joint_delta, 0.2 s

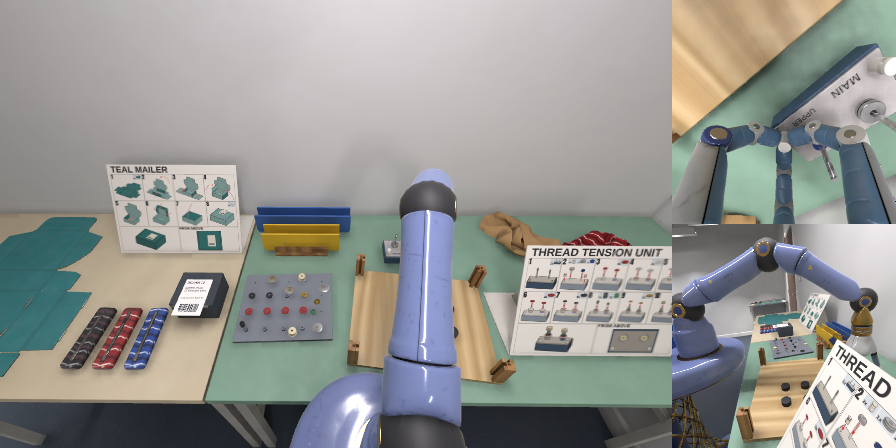R joints 26 60 -17 68 16 54 -43, 539 -343 46, -1 -3 -100, 100 -3 -1, 9, tips 0 -12 132, 12 7 132, -10 6 132. Torso joints 580. Base. Camera 18 125 789, 69 -22 -69, -31 -95 0

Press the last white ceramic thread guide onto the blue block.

R500502501503501494499491t500506496i490494493m508495494
